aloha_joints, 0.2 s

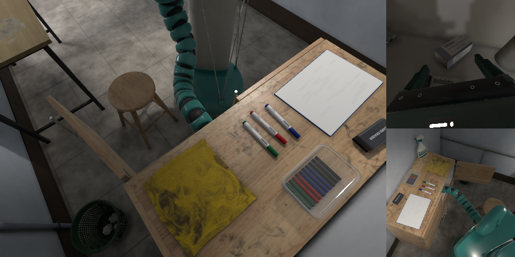R joints -43 16 21 17 -124 22 -41, 794 197 107, 56 68 -48, 83 -49 27, 110. Torso joints 258. Camera 986 85 876, -42 -12 -90, -14 99 -6
[-0.745, 0.287, 0.373, 0.300, -2.171, 0.379, -0.714, 1.00, 0.258]

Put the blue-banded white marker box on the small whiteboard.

[-0.765, 0.319, 0.328, 0.258, -2.205, 0.366, -0.892, 1.00, 0.258]
